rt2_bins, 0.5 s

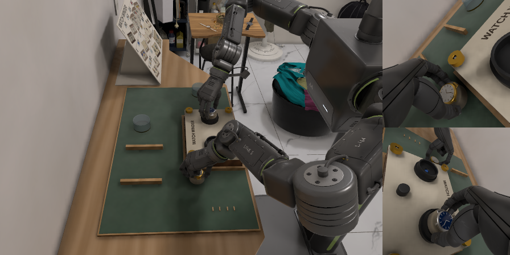R 424 -99 907, 0 0 -100, 65 76 0, 38, tips 13 12 105, 20 63 105, 5 63 105, -8 36 48, -18 35 44. L 483 123 853, 0 0 -100, -98 19 0, 38, tips 13 -12 105, 20 -63 105, 5 -63 105, -8 -33 51, -17 -33 46. Base. Camera 552 685 1539, -6 -74 -67, -100 6 3

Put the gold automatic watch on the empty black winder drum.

0 128 128 129 128 128 128 136 127 121 129 128 131 128 128 132 129 128 128 128 128 128 128 127 125 153 128 128 119 180 128 128 128 128 128 128 128 128 128 127 127 126 127 126 127 128 128 128
